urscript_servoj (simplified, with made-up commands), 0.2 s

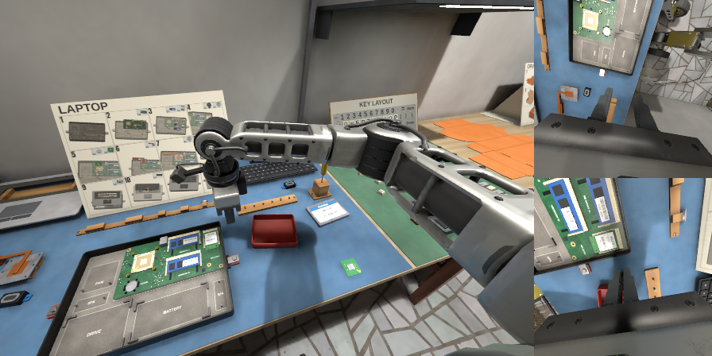R joints 81 19 -85 92 -98 93 -17, 442 -30 56, 1 0 -100, 100 -1 1, 4. L joints 125 79 -101 133 -69 102 -34, 289 289 195, 0 0 -100, -100 -1 0, 37. Torso joints 302. Base. Head -17 39. Camera 122 -25 424, 74 -23 -63, -29 -96 0
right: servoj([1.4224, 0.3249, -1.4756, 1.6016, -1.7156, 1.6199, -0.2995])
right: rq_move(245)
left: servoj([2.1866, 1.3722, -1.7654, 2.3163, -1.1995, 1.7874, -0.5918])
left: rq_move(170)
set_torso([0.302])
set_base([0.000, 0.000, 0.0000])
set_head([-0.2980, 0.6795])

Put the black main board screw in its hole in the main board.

right: servoj([1.4128, 0.2577, -1.4831, 1.6911, -1.7182, 1.6341, -0.1436])
right: rq_move(255)
set_base([0.000, 0.000, -0.0001])
